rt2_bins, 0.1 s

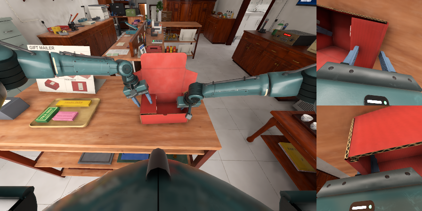R 537 -149 24, 43 2 -90, -5 100 0, 9. L 516 73 85, 1 -32 -95, -4 95 -32, 60. Base. Head 0 46. Camera 109 0 478, 70 0 -71, 0 -100 0

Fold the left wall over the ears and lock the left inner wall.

0 128 128 128 128 128 128 255 128 127 126 142 129 128 116 128 128 128 128 128
